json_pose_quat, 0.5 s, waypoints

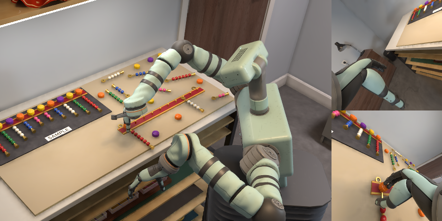R 571 -83 48, 1 -1 -100, 19 -98 1, 38, tips 13 13 105, 18 64 105, 3 63 104. L 473 374 182, 0 0 -100, -96 -29 0, 81, tips 13 10 103, 18 -89 104, 3 -90 105. Base. Camera 485 1325 1227, -3 -79 -61, -100 -3 9
{"right": {"position": [0.571, -0.083, 0.048], "rotation": [0.006, 0.995, 0.096, 0.004], "gripper": 0.038, "thumb": [0.013, 0.013, 0.105], "index": [0.018, 0.064, 0.105], "middle": [0.003, 0.063, 0.104]}, "left": {"position": [0.473, 0.374, 0.182], "rotation": [0.000, -0.804, 0.594, -0.002], "gripper": 0.081, "thumb": [0.013, 0.010, 0.103], "index": [0.018, -0.089, 0.104], "middle": [0.003, -0.090, 0.105]}, "base": [0.000, 0.000, 0.000]}

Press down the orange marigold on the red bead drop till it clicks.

{"right": {"position": [0.572, -0.084, 0.040], "rotation": [0.001, 0.995, 0.096, -0.001], "thumb": [0.012, 0.013, 0.105], "index": [0.018, 0.065, 0.105], "middle": [0.003, 0.064, 0.105]}, "left": {"position": [0.476, 0.374, 0.181], "rotation": [0.000, -0.804, 0.594, -0.001]}}
